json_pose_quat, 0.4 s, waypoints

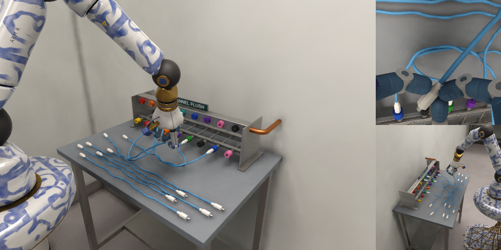R 483 -140 124, 22 21 -95, 43 86 29, 8, tips 0 -16 132, 5 6 130, -9 7 130. Base. Camera -45 -648 511, 71 58 -41, 63 -78 0
{"arm": {"position": [0.483, -0.140, 0.124], "rotation": [0.084, 0.233, 0.960, 0.131], "gripper": 0.008, "thumb": [0.000, -0.016, 0.132], "index": [0.005, 0.006, 0.130], "middle": [-0.009, 0.007, 0.130]}, "base": [0.000, 0.000, 0.000]}

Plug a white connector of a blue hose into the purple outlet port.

{"arm": {"position": [0.589, -0.151, 0.139], "rotation": [0.141, 0.064, 0.976, 0.154], "gripper": 0.000, "thumb": [0.000, -0.010, 0.129], "index": [0.001, 0.000, 0.126], "middle": [-0.006, 0.003, 0.127]}}
